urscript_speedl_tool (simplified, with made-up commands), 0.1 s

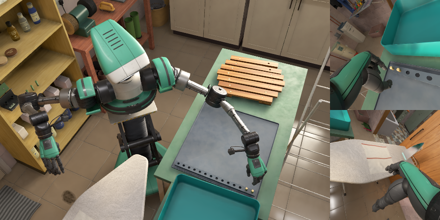R -549 1178 694, 0 100 0, 32 0 -95, 96, tips 15 -12 123, 21 106 124, 4 106 125, -12 107 122, -28 104 102. L 338 1366 671, 0 100 0, -31 0 95, 18, tips 15 -24 124, 15 -70 126, 6 -44 74, -10 -40 66, -22 -39 59. Base. Camera 1449, -5 77 63, 100 6 0

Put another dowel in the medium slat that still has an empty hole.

right: speedl(in_tool([0.000, 0.000, 0.000, 0.00, 0.00, 0.00]), a=5)
right: rq_move(0)
right: set_thumb([0.000, 0.000, 0.000])
right: set_index([0.000, 0.000, 0.000])
right: set_middle([0.000, 0.000, 0.000])
right: set_ring([0.000, 0.000, 0.000])
right: set_little([0.000, 0.000, 0.000])
left: speedl(in_tool([0.068, -0.026, 0.042, 0.06, 0.03, 0.00]), a=5)
left: rq_move(223)
left: set_thumb([0.000, 0.000, 0.000])
left: set_index([0.000, 0.018, 0.000])
left: set_middle([0.000, 0.000, 0.000])
left: set_ring([0.000, 0.000, 0.000])
left: set_little([0.000, 0.000, 0.000])
set_base([0.000, 0.000, 0.00])
